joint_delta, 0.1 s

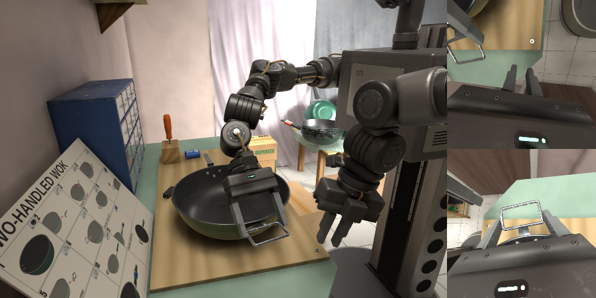R joints 94 -17 -110 52 -32 32 -102, 547 258 102, -13 66 -74, 98 19 0, 85. L joints 119 55 -124 137 -63 -9 -117, 427 315 93, 25 -10 -96, -93 25 -26, 20. Torso joints 598. Base. Camera 701 727 475, -15 -92 -36, -98 18 -5

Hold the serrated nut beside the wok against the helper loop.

R500500500501500499500490 L494419494507462493565500 B500500500
